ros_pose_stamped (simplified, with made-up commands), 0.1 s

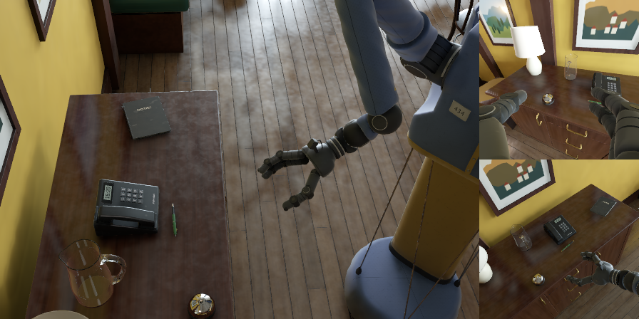R 776 -297 338, 84 -36 -41, -44 -89 -10, 117, tips 0 -71 177, 15 68 178, -15 68 178. Camera 1589 235 1515, -52 -43 -74, -65 76 2
pose: {position: {x: 0.7760, y: -0.2968, z: 0.3383}, orientation: {x: 0.812, y: -0.216, z: 0.537, w: 0.080}}
gripper: {position: 0.1169}
thumb: {thumb_x: 0.0000, thumb_y: -0.0711, thumb_z: 0.1767}
index: {index_x: 0.0152, index_y: 0.0684, index_z: 0.1780}
middle: {middle_x: -0.0152, middle_y: 0.0684, middle_z: 0.1780}

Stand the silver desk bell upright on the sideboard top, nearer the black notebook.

pose: {position: {x: 0.8120, y: -0.2993, z: 0.3006}, orientation: {x: 0.831, y: -0.173, z: 0.524, w: 0.069}}
gripper: {position: 0.1024}
thumb: {thumb_x: 0.0000, thumb_y: -0.0656, thumb_z: 0.1777}
index: {index_x: 0.0152, index_y: 0.0618, index_z: 0.1786}
middle: {middle_x: -0.0152, middle_y: 0.0618, middle_z: 0.1786}
